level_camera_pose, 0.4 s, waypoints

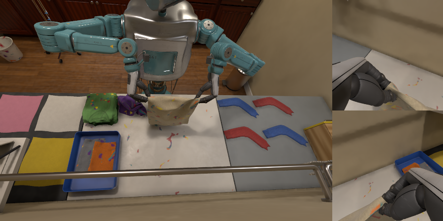R -30 571 341, 68 70 -21, -58 34 -74, 0, tips 12 40 124, 22 47 125, 5 47 125. L 190 569 349, -67 70 -25, -63 -34 70, 0, tips 14 -44 124, 22 -52 126, 6 -49 126. Base. Camera 905, 8 89 45, 100 -9 0
R492643335568570479442534426000t500500500i500500500m500500500 L548642337433570475437466570000t500500500i500500500m500500500 B500500500

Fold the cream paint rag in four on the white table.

R493650329567572481442534426000t507535482i496478488m500489493 L548649331434571475437466570000t505466481i497526487m499513492
